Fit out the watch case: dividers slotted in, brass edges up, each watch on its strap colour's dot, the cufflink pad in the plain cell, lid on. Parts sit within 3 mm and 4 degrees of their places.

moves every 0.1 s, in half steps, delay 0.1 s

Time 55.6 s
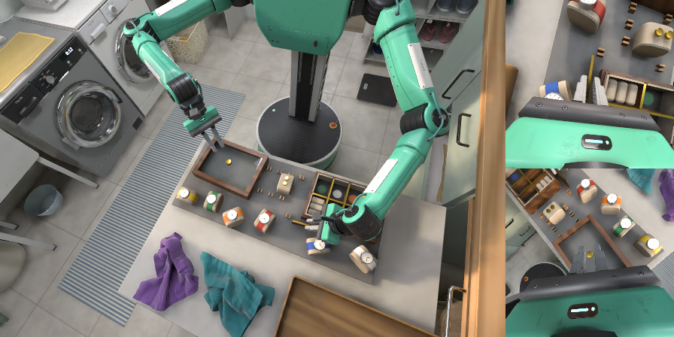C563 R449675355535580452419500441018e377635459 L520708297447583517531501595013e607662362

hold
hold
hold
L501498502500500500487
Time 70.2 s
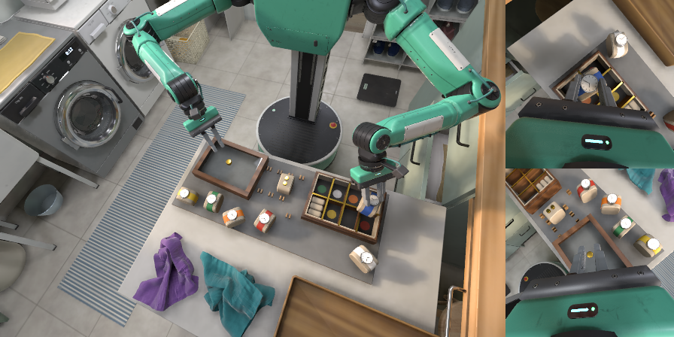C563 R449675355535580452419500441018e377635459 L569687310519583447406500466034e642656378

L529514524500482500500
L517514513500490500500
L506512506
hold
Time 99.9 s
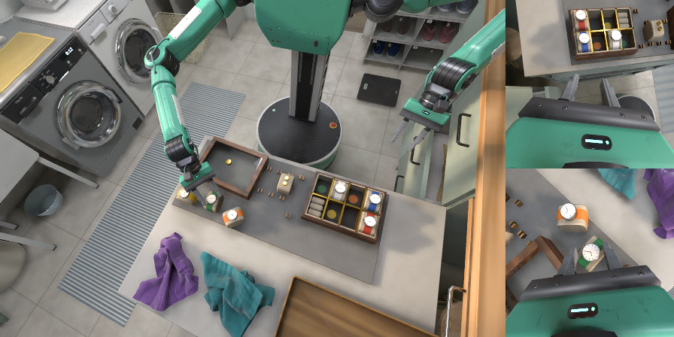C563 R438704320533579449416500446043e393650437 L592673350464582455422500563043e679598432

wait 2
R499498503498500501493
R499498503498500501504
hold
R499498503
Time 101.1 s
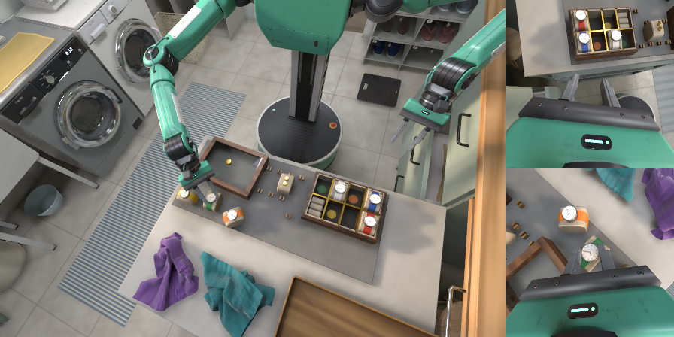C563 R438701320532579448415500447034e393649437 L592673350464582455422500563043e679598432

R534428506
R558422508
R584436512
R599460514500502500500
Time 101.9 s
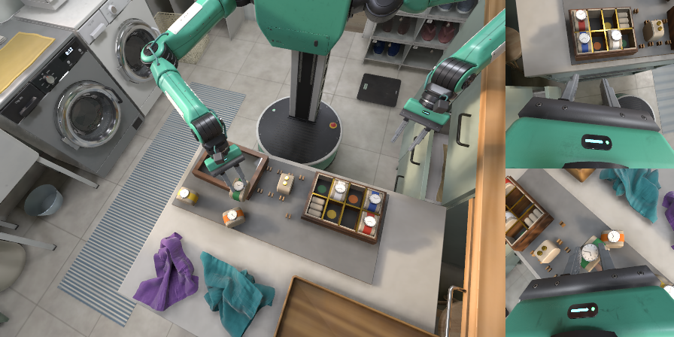C563 R469683323532579448415500448034e397640430 L592673350464582455422500563043e679598432

R608498515e547496457
R608498515500502500500
R608496515
R609500517500502500500
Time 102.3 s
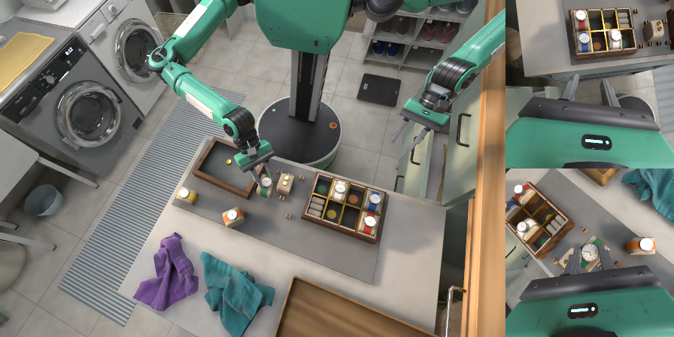C563 R492683326531579447414500449034e406639421 L592673350464582455422500563043e679598431

R608498515
R608498515500502500500
R606500516
R606502516
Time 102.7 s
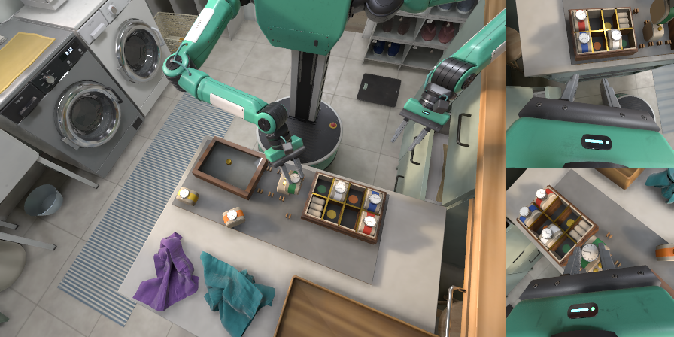C563 R514683328530579447413500450034e419641413 L592673350464582455422500563043e679598431

R597510512500502500500
R584516512
R560526510
R539530508
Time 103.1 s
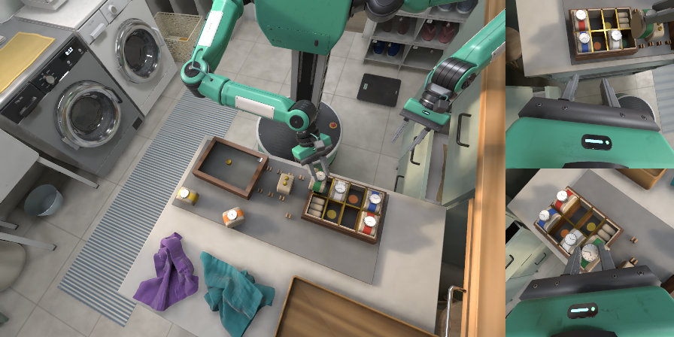C563 R534686330529579446413499451034e435643406 L592673350464582455422500563043e679598431

R518526504497502499500
R506516504e508508499
R499508504e504502499
Re503494497
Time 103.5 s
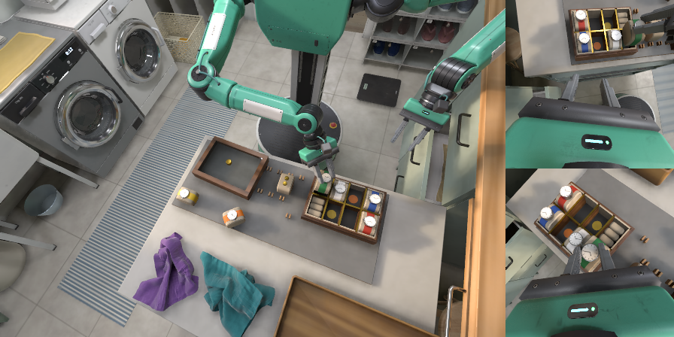C563 R537691331529579445412499452034e439646405 L592673350464582455422500563043e679598431

hold
hold
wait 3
R501498502
R500500500502500499500
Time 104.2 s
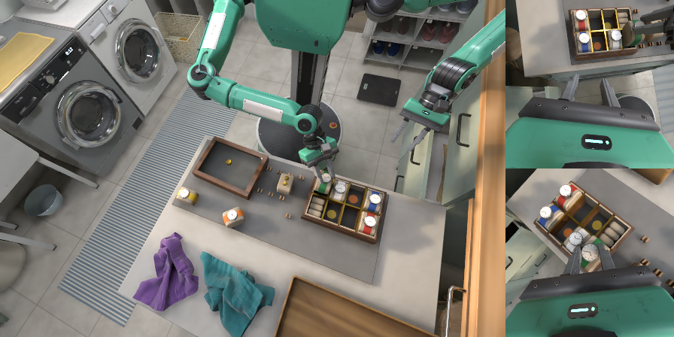C563 R537692331529579445412499452034e439645405 L592673350464582455422500563043e679598431

R500504500
R499506503
R499508503
R499510503
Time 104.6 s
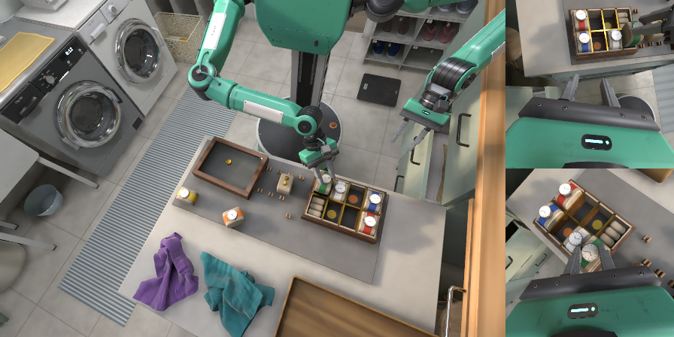C563 R538693331529579446412500452034e439646405 L592673350464582455422500563043e679598431

R499510503
R499510503
R499510503
R499510503
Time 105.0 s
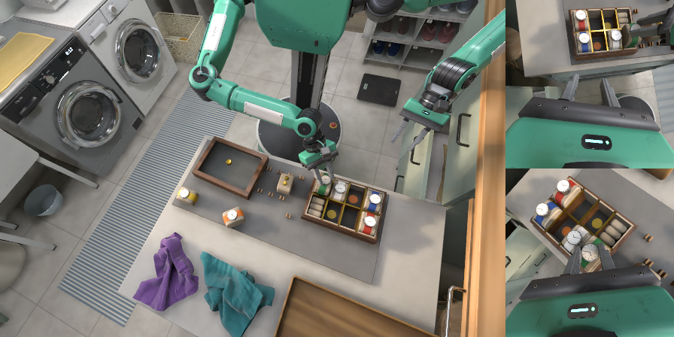C563 R538696331529579446412500452034e440647405 L592673350464582455422500563043e679598431

R499508503
R499508503
R499510503
R499510503
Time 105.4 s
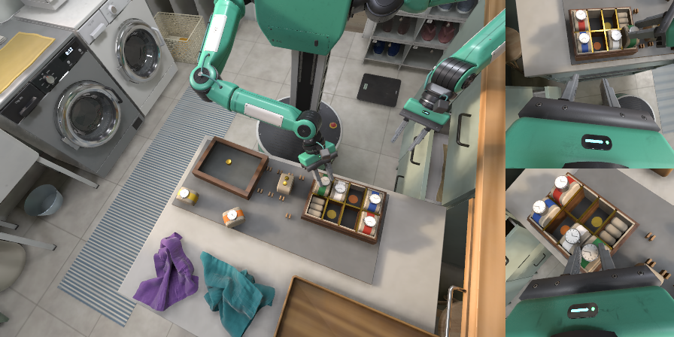C563 R538698331529579446412500452034e440648406 L592673350464582455422500563043e679598431

R499510503
R499508503
R499508503
R499508503
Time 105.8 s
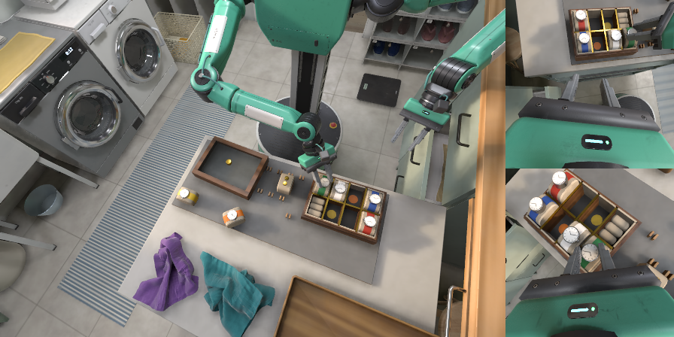C563 R537701331529579446412500452034e440650406 L592673350464582455422500563043e679598431

R499508503
hold
R499502503
L499498503
hold
R499502503500500500510
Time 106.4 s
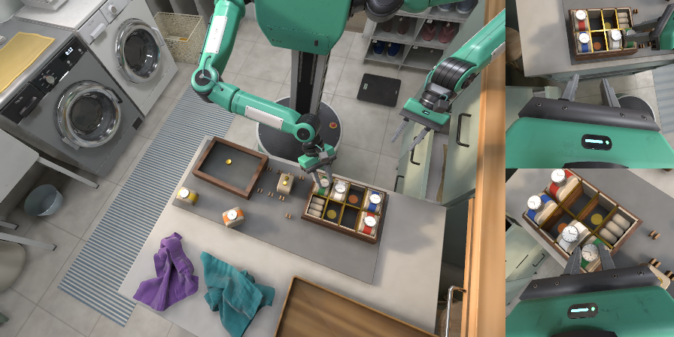C563 R538702331530579446412500452034e440651406 L592673350464582455422500563043e679598431

R499500503
R499498503
hold
hold
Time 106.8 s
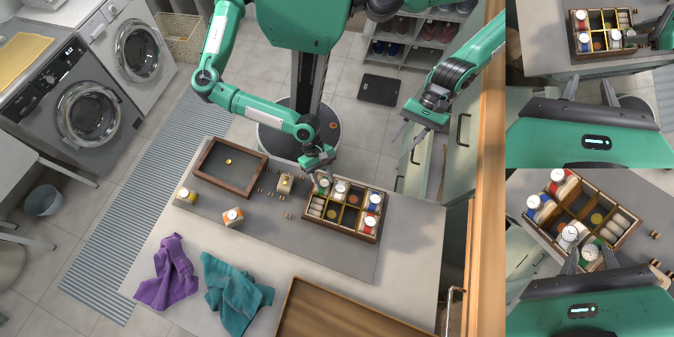C563 R537702331530579446412500452044e440651406 L592673350464582455422500563043e679598431

hold
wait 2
R499484503
R494472500
R472466492500508500500
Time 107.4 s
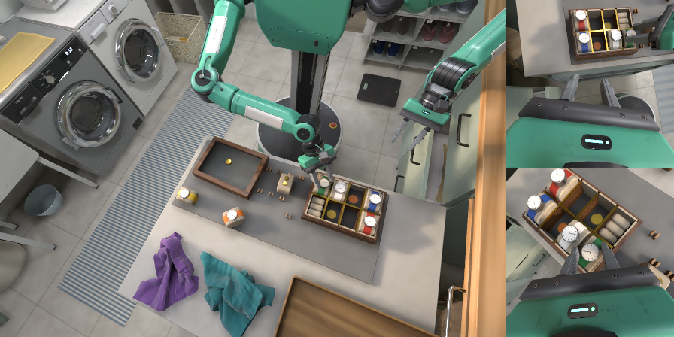C563 R537701331530579446412500452044e440651406 L592673350464582455422500563043e679598431

R446470484500516500506
R418476474498524501500
R397484469498530501500
R388490465500532500500
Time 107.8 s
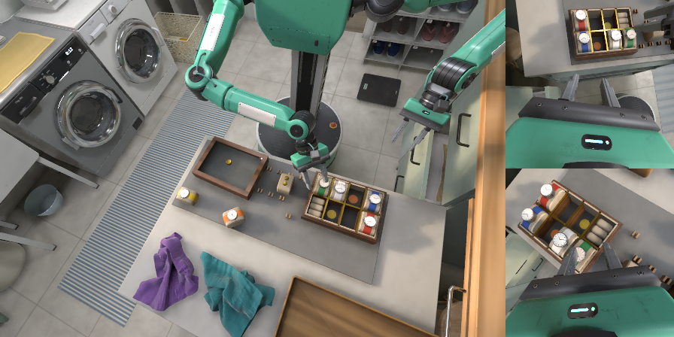C563 R527695327524579443408500461050e435648407 L592673350464582455422500563043e679598431

R386496466500532500500
R385498464500532500500
R388498465498532501500
R386498466498534501500e470490512
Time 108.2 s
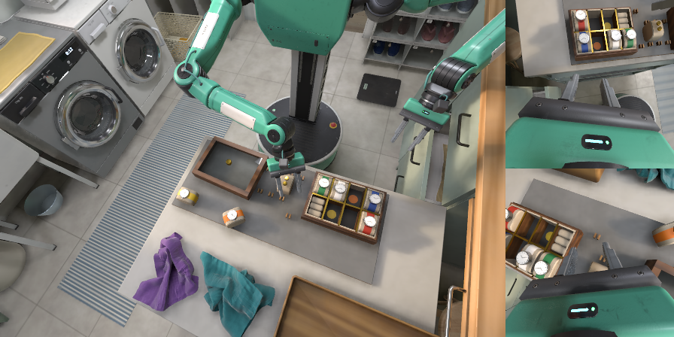C563 R504694320510579439401500483050e425647411 L592673350464582455422500563043e679598431

R388498467498534501500e474490511
R386498466500534500500
R389500469500532500500
R396502471501530502500
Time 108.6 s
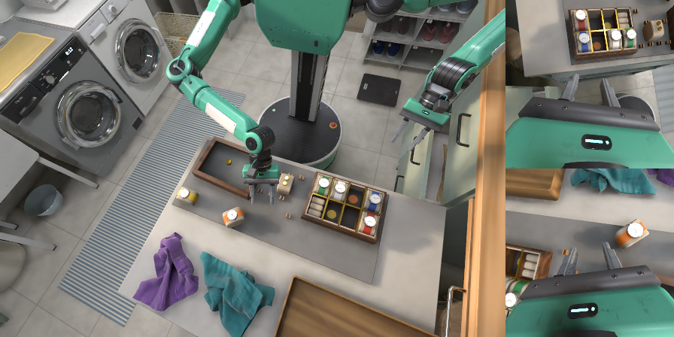C563 R481694312495578438400500507050e419646414 L592673350464582455422500563043e679598432

R407502474499526503500
R426504480498522501500
R441508486498516501500
R464510493500510500500
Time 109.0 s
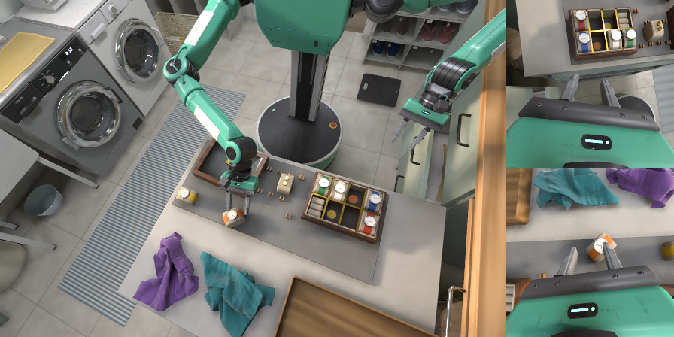C563 R461695306483578440404499526050e417646415 L592673350464582455422500563043e679598432

R480508496500506500500
R494504500
hold
hold
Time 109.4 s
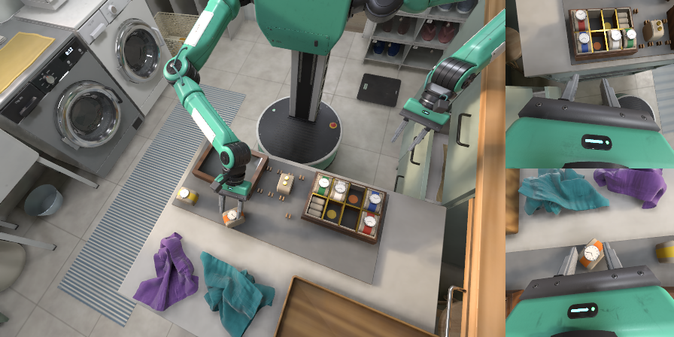C563 R456698304480578441405499531050e417646415 L592673350464582455422500563043e679598432

hold
R499504503
R499514503
R499522503
R499522503
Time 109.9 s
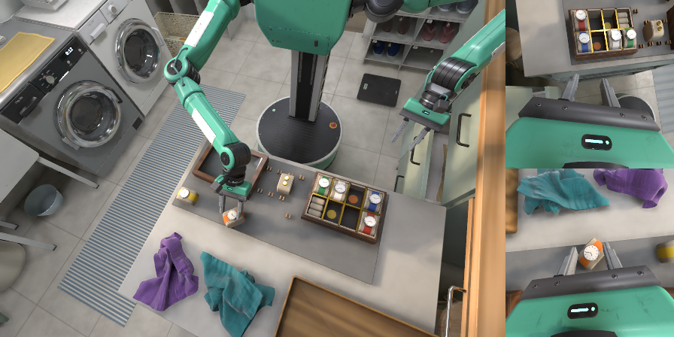C563 R456699304480578441405499531050e417647415 L592673350464582455422500563043e679598432

R499518503
R499514503
hold
hold
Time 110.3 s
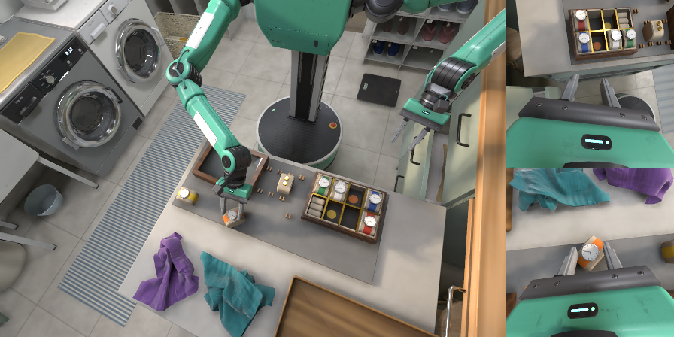C563 R456703304480578441405499531050e418649416 L592673350464582455422500563043e679598432

hold
R499498503498500501478
hold
R499498503
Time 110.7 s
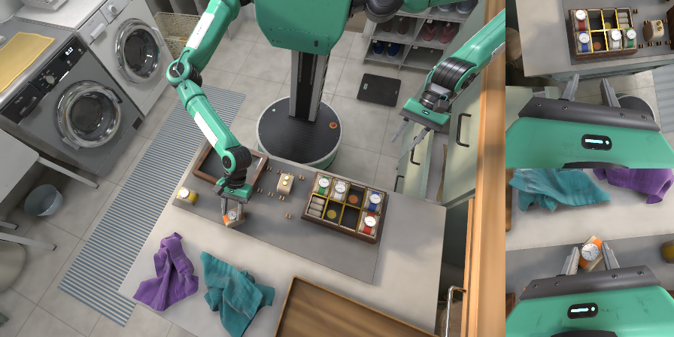C563 R456704304480578441405499531035e418649416 L592673350464582455422500563043e679598432

hold
hold
R499498503500500500493
R499498503500500500504
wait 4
R499488503
R499476503
R503456503
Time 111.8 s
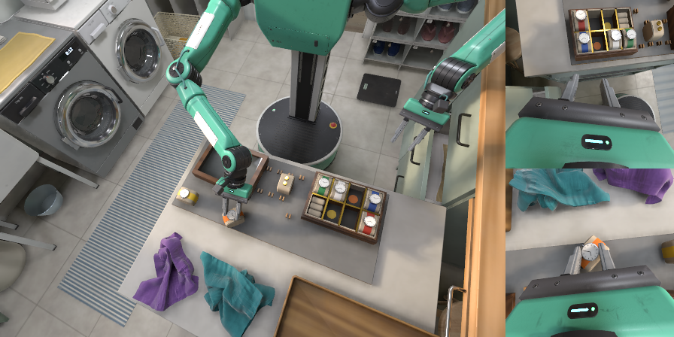C563 R456703304480578441405499531034e418649416 L592673350464582455422500563043e679598432

R510440505
R527422506500494500500
R549416509500488500500
R573430512500484500500
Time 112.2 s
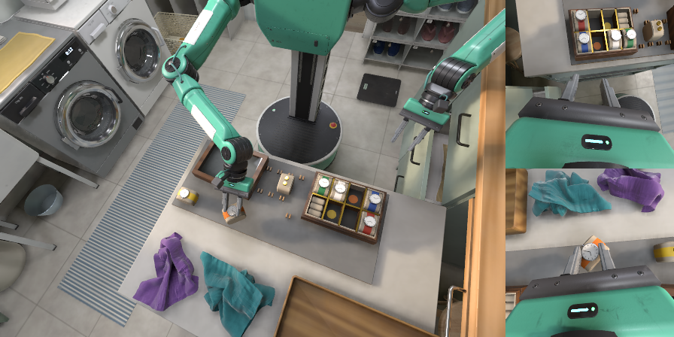C563 R460690305481578440404499529034e417644415 L592673350464582455422500563043e679598432

R594448515500480500500e523472482
R605470518500478500500
R607486517500476500500
R609496519499474498500
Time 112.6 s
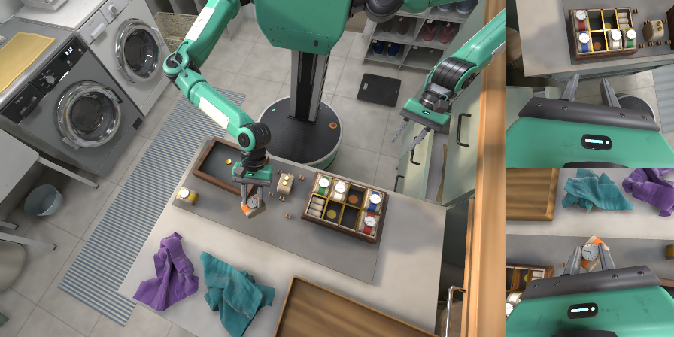C563 R479681308490578438401499515034e421638411 L592673350464582455422500563043e679598432

R609496519499476498500
R610496521500476500500
R612498520500476500500
R609498519500476500500
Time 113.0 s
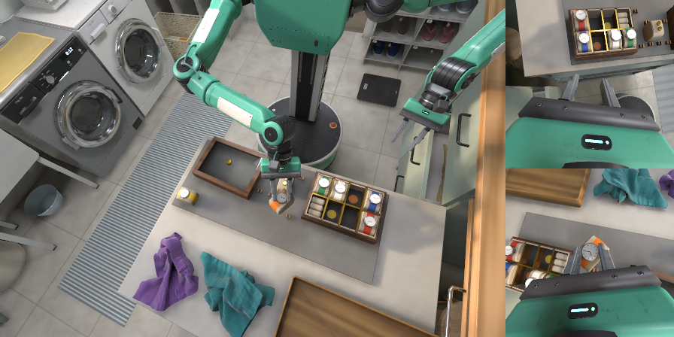C563 R502681311501578437400499497034e430639407 L592673350464582455422500563043e679598431

R609498519500476500500
R609498519500474500500
R607498519499476498500
R610498521499476498500
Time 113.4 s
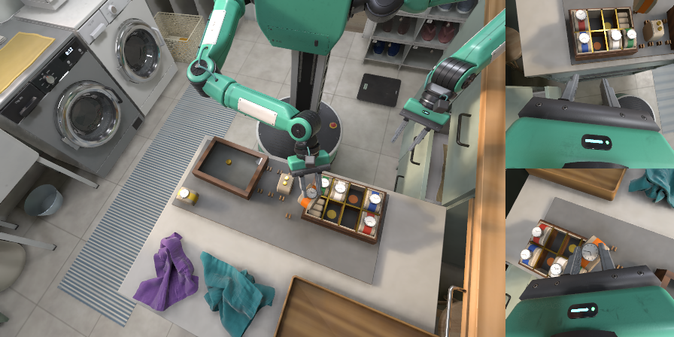C563 R525681314512578439402499479034e441640403 L592673350464582455422500563043e679598431

R608498521498476501500
R608500521498476501500
R606504522499476498500
R597514519499478498500
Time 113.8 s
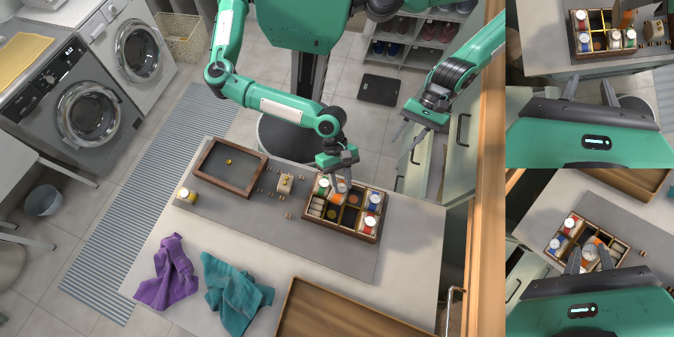C563 R549681318522578442407499463034e455640400 L592673350464582455422500563043e679598431

R581522515500482500500
R552534512500488500500
R523538507
R504532505
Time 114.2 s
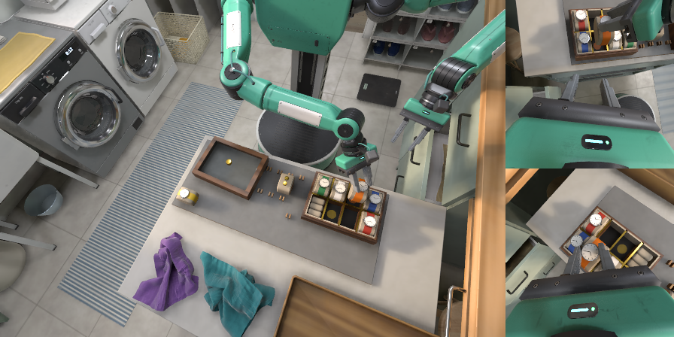C563 R563688321529578445412499453034e467642400 L592673350464582455422500563043e679598431

R499518503
R497508503
hold
hold
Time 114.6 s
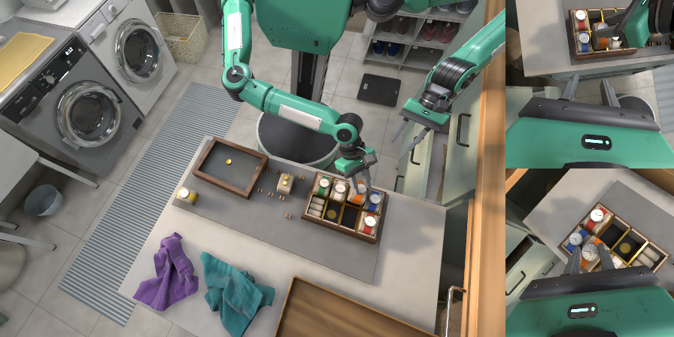C563 R564691321529578445412499452034e468645401 L592673350464582455422500563043e679598431

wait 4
R499498503
R498500501498498501500
R498504501
R499506503
R499508503
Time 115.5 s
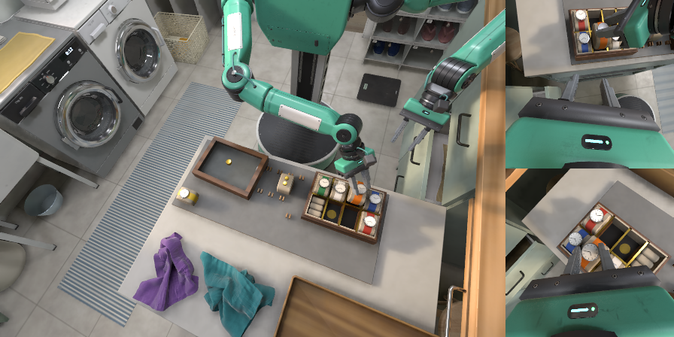C563 R563692320529578445412499452034e468646401 L592673350464582455422500563043e679598431

R499508503499500498500
R499508503
R499510504
R499510504
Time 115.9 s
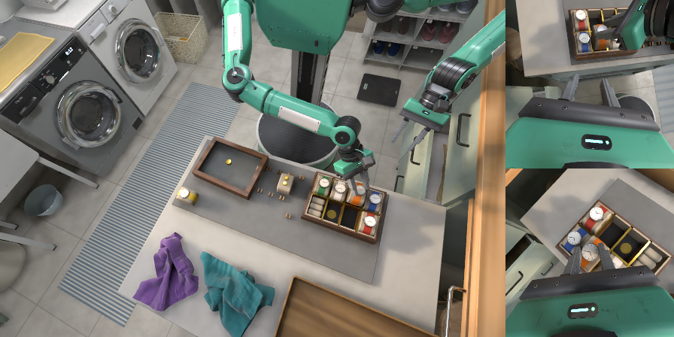C563 R563694320530578444412499452034e468647401 L592673350464582455422500563043e679598431

R501510502
R499508503
R499508503
R499508503
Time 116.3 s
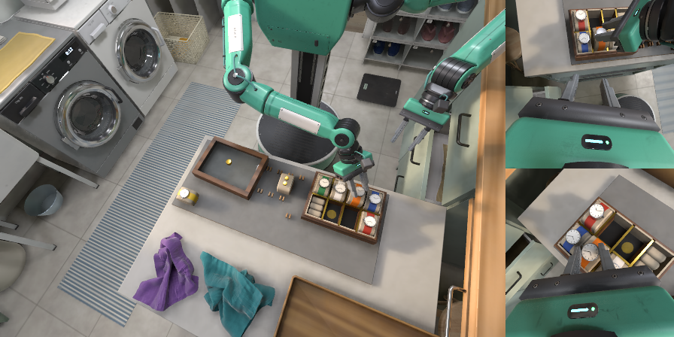C563 R564697320530578445412499452034e468648402 L592673350464582455422500563043e679598431

R499508503
R499508503
R499510503
R499510503
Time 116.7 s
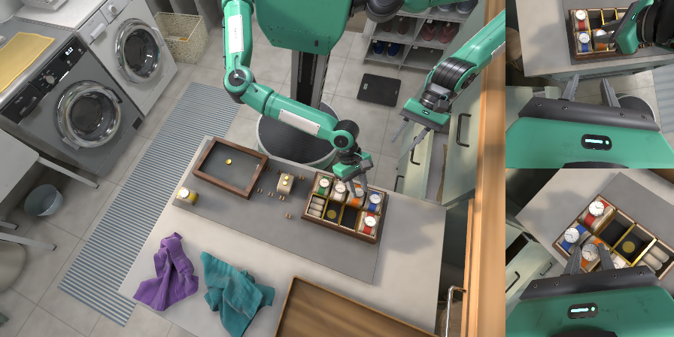C563 R564699320530578444412499452034e469650402 L592673350464582455422500563043e679598431

R499510503
R499508503
hold
hold
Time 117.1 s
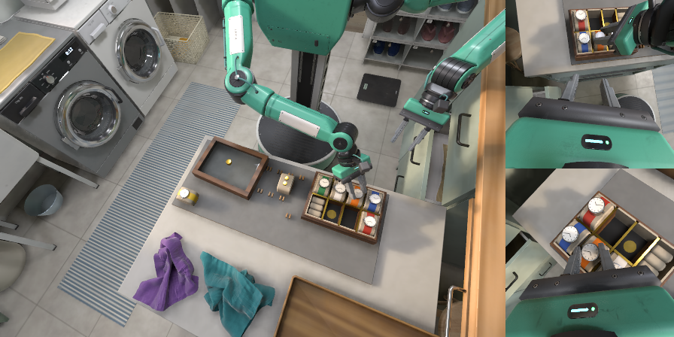C563 R564702320530577444412499452034e469651402 L592673350464582455422500563043e679598431

R499498503500500500510
hold
hold
hold
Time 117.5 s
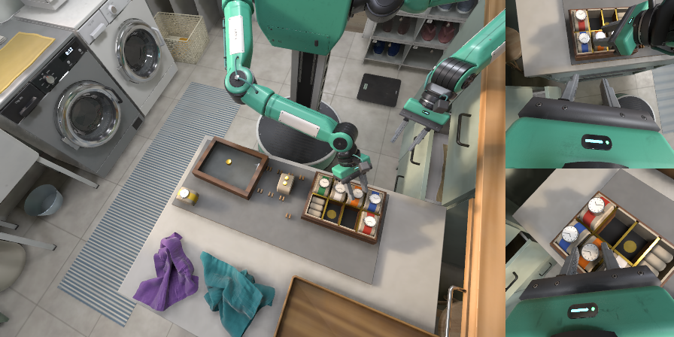C563 R564702320530577444412499452044e469651402 L592673350464582455422500563043e679598431

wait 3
R499484503
R493472504500502500500
R472466503500508500500
R446468503500514500506
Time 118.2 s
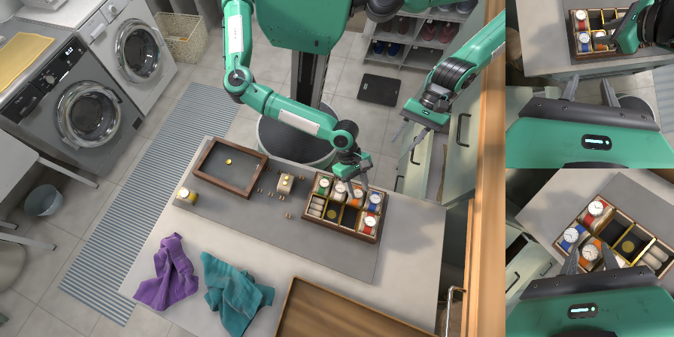C563 R563698321529578444412499453044e468650402 L592673350464582455422500563043e679598431

R417474502500520500500
R396484503500526500500e427488503
R386492504500530500500
R386494504500530500500
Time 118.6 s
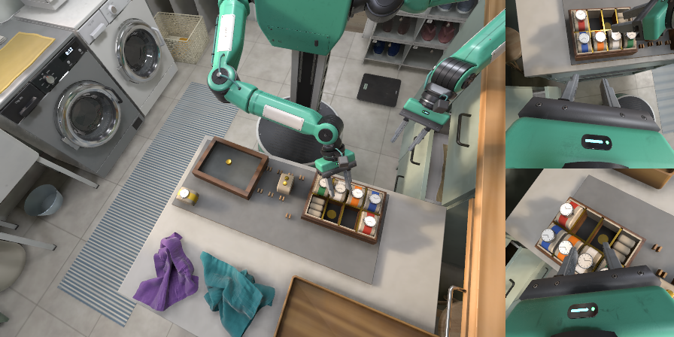C563 R545694321520577440405499467050e456647402 L591673350464582455422500563043e679598431

R386498504503530501500
R386498504503530501500
R386498504500530500500
R384498505500530500500
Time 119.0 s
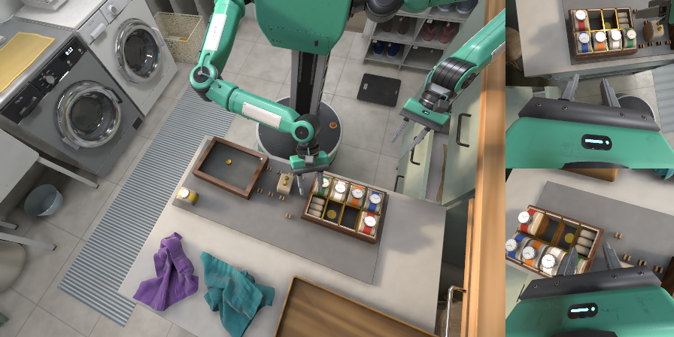C563 R521694321507578438401499488050e440647405 L592673350464582455422500563043e679598431

R384500505500528500500
R384498505501530502500
R386498506501530502500
R388498505500530500500e447494526
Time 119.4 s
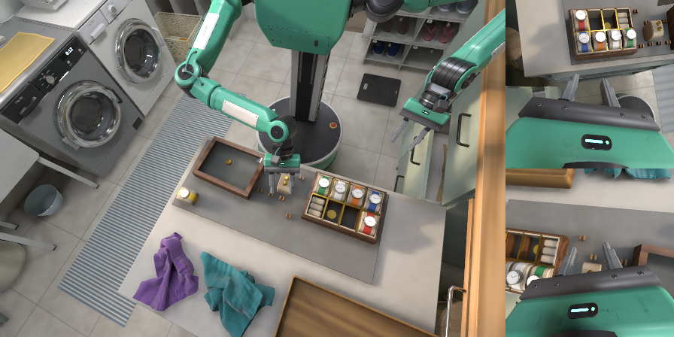C563 R497694322493578438400499510050e427648411 L592673350464582455422500563043e679598431

R384500507500530500500
R384498507500530500500
R384498507500530500500
R384498507502530499500
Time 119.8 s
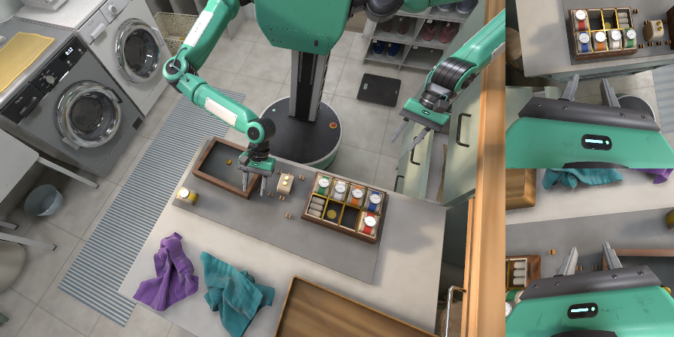C563 R473694322480578441405499531050e416647417 L592673350464582455422500563043e679598431

R385498508502530499500
R385498508500530500500
R387498508500528500500
R385498508500530500500e468488523
